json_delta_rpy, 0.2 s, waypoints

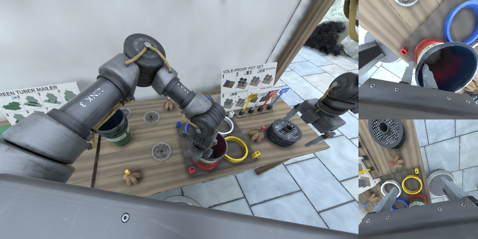R 462 -409 315, 0 0 -100, -94 -34 0, 110. L 369 -50 168, 8 -6 -99, 81 -57 10, 24. Base. Camera 124 11 750, 60 9 -80, 14 -99 0

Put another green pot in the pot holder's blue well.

{"right": {"position": {"x": -0.1, "y": 0.4, "z": 0.2}}, "left": {"position": {"x": 3.1, "y": 26.1, "z": 61.7}, "rotation": {"roll": 0.4, "pitch": -0.5, "yaw": 0.0}, "grip": 0.26}}
